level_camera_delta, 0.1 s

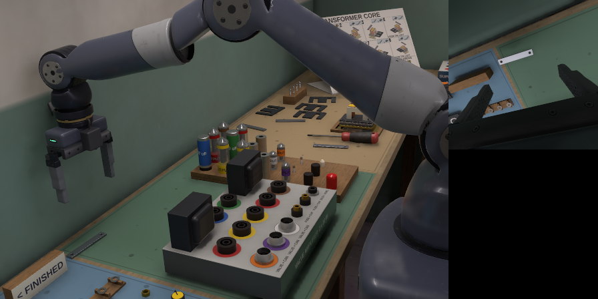R -289 395 864, 0 100 0, 52 0 85, 110. Base. Camera 1329, -2 37 93, 100 7 0

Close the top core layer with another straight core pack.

R485544488499495501500 B500500500
